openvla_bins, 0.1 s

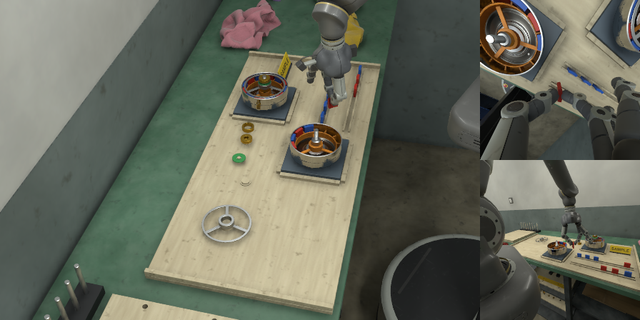R 258 -178 1726, 11 69 72, -27 -68 69, 2, tips 0 -14 175, 30 98 175, 0 11 178, -30 96 176. Camera 1174, -6 -74 -67

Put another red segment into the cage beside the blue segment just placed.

119 137 119 130 150 146 0 128 128 128 128 128 128 128 128 128 128 128 128
